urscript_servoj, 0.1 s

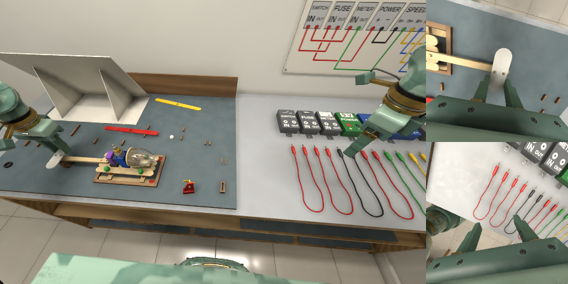R joints 120 67 -110 115 -116 106 -30, 423 -332 191, 0 -1 -100, 68 -73 0, 69. L joints 80 83 -85 91 115 -92 37, 413 538 76, 1 0 -100, -1 100 0, 31. Torso joints 333. Base. Camera 143 7 513, 62 6 -78, 9 -100 0
servoj([2.0900, 1.1733, -1.9248, 2.0095, -2.0176, 1.8478, -0.5257]) # right
rq_move(94) # right
servoj([1.3992, 1.4553, -1.4893, 1.5957, 2.0060, -1.6097, 0.6374]) # left
rq_move(184) # left
set_torso([0.333])
set_base([0.000, 0.000, 0.0000])

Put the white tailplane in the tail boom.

servoj([1.3879, 1.4524, -1.4936, 1.5917, 1.9953, -1.5885, 0.6281]) # left
rq_move(255) # left
set_base([0.000, 0.000, -0.0005])
